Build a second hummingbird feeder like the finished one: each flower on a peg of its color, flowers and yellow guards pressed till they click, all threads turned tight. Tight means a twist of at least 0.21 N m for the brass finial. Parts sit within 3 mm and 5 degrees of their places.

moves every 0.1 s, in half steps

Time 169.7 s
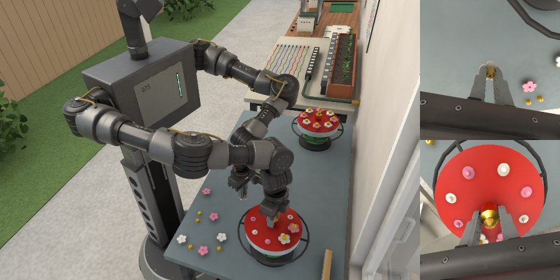C539 R531717398500600500561500580030e474628390 L509736445499600500428500430014e551641479

hold
hold
R497500499500518500500
R497500499500538500500
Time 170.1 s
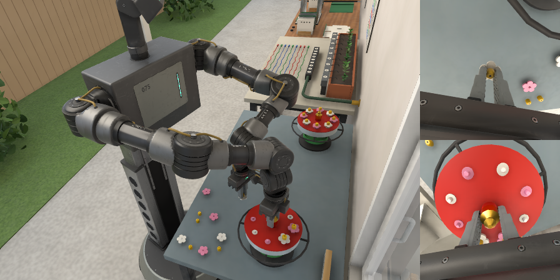C539 R531717398500600500564500576030e474629390 L509736445499600500428500430014e551641479

R497500499500548500500e502504499
R497500499500546500500
R497500499500530500500
hold
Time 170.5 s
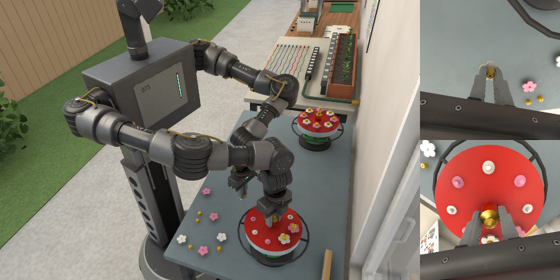C539 R531717398500600500584500554030e474630390 L509736445499600500428500430014e551641479

hold
hold
R497500499500478500511
R497500499500452500500
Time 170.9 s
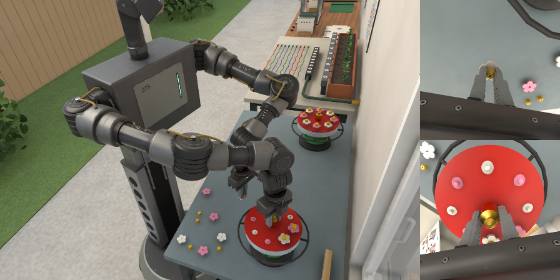C539 R531717398500600500582500557035e474630390 L509736445499600500428500430014e551641479

R498500501502422499500
R501498502500402500500
R501498502500390500500e501474504
R501500502500386500500
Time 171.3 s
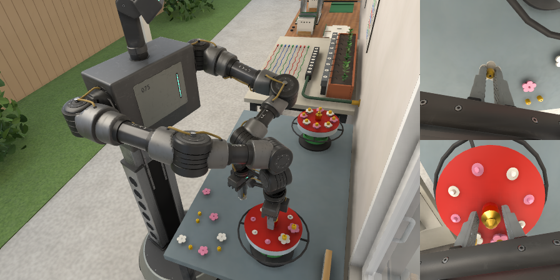C539 R531717398500600500535500594041e475626390 L509736445500600500428500430014e551641479

R500500500500386500500
R498500501500386500500e505468507
R500498500500386500500
R500498500500386500500e503480508
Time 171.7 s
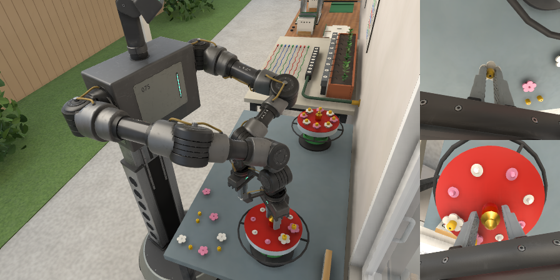C539 R531717398500600500468500595041e476620391 L509736445500600500428500430014e551641479

R500500500500386500500e501496502
R500500500500388500500e501500497
R500500500500386500500e501500497
R500498500500390500500
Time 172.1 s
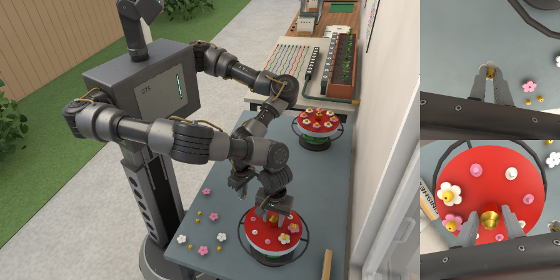C539 R531717398499600500407500537041e476620391 L509736445500600500428500430014e552641479

R500498500500408500500e502496499
R498500501500436500460
R499502503502484499500e498514494
R499500498500530500500
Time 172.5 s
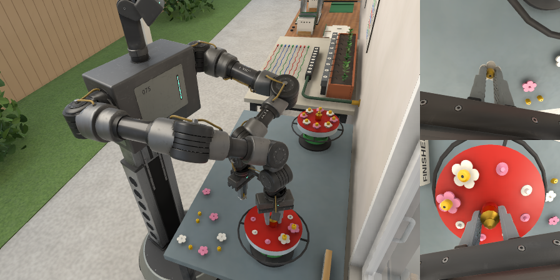C539 R531717398500600500400500492030e476620391 L509736445499600500428500430014e552641479

R497500499500574500500
R497500499500600500500
R497500499500614500500
R497500499500616500500
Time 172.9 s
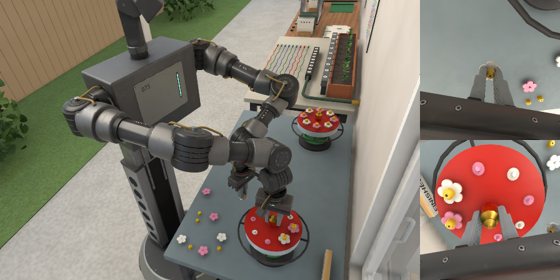C539 R531717398500600500414500550029e475625390 L509736445499600500429500430014e551641480

R497500499500616500500e499514496
R497498499500616500500e501502497
R499498498500616500500e497498499
R499498498500616500500e502500499
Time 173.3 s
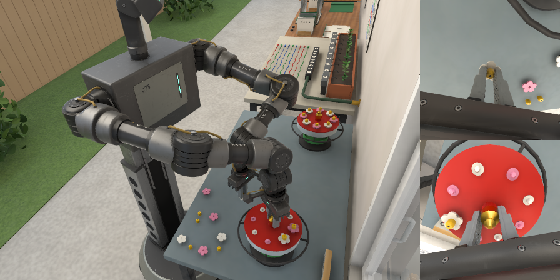C539 R531717398500600500475500597029e475627390 L509736445499600500428500430014e551641480

R499498498500616500500e500498500
R499498498500612500500
R499498498500594500500
R499498498500568500500
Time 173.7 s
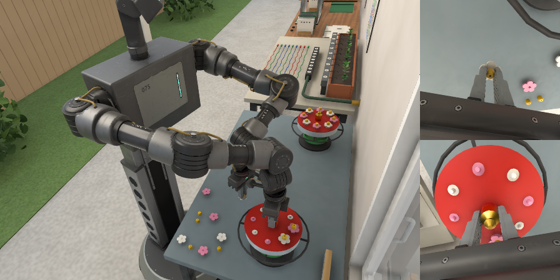C539 R531717398500600500540500591029e474628389 L509736445499600500428500430014e551641479

R497498499500538500500
R497498499500516500500
hold
hold
